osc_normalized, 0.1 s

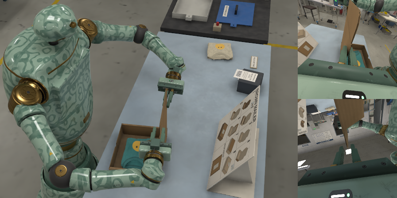R 528 -130 318, -18 98 0, -98 -18 -1, 22. L 486 107 237, 6 -95 -31, -100 -6 0, 6. Base. Camera 829 -1092 1366, -25 71 -66, 95 32 -1

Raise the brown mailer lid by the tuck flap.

[-0.005, 0.021, -0.002, 0.000, 0.000, 0.000, 0.66, 0.000, 0.000, 0.000, 0.000, 0.000, 0.000, 0.94, 0.000, 0.000, 0.000]
